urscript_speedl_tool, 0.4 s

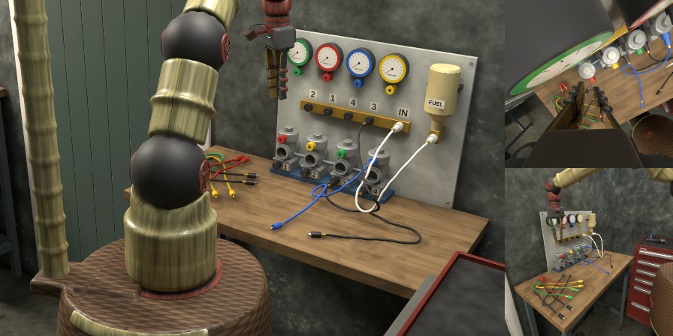R 90 497 1693, 8 100 3, 48 -1 -88, 18. Base. Camera 746, 1 39 92, 100 -3 0

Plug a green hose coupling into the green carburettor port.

speedl(in_tool([-0.139, -0.216, 0.144, -0.06, -0.10, 0.72]), a=5)
rq_move(220)
set_base([0.000, 0.000, 0.000])
